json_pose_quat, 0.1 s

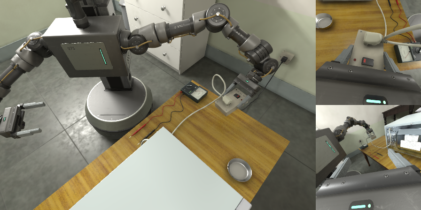R 489 -104 269, -26 96 -8, 96 26 -7, 110. L 306 726 124, 41 -59 -69, -87 -48 -10, 84. Camera 821 406 801, -58 -6 -81, -3 100 -6
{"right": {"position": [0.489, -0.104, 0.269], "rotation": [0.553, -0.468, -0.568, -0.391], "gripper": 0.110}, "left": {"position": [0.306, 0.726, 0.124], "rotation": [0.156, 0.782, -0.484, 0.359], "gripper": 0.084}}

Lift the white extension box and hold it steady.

{"right": {"position": [0.488, -0.104, 0.269]}, "left": {"position": [0.311, 0.709, 0.144], "rotation": [0.154, 0.753, -0.554, 0.320], "gripper": 0.074}}
